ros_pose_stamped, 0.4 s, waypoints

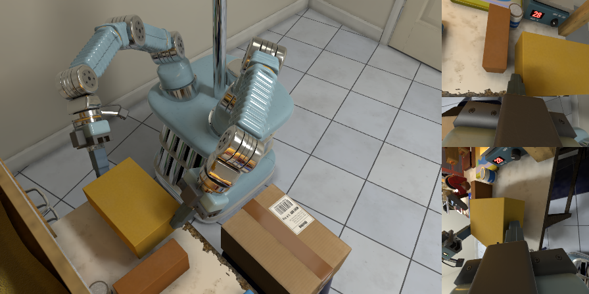R 594 271 830, 29 68 -67, 26 -73 -63, 0. L 543 490 836, 60 -19 -78, -11 -98 15, 0. Camera 743 838 1562, -43 -47 -77, -73 68 0
right_pose: {position: {x: 0.5937, y: 0.2711, z: 0.8305}, orientation: {x: -0.912, y: -0.071, z: -0.185, w: 0.360}}
right_gripper: {position: 0.0000}
left_pose: {position: {x: 0.5433, y: 0.4904, z: 0.8363}, orientation: {x: 0.943, y: -0.029, z: 0.320, w: 0.092}}
left_gripper: {position: 0.0000}

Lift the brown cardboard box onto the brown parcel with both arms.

right_pose: {position: {x: 0.5216, y: 0.2783, z: 0.8489}, orientation: {x: -0.909, y: -0.078, z: -0.182, w: 0.367}}
right_gripper: {position: 0.0002}
left_pose: {position: {x: 0.4754, y: 0.4821, z: 0.8548}, orientation: {x: 0.941, y: -0.033, z: 0.322, w: 0.101}}
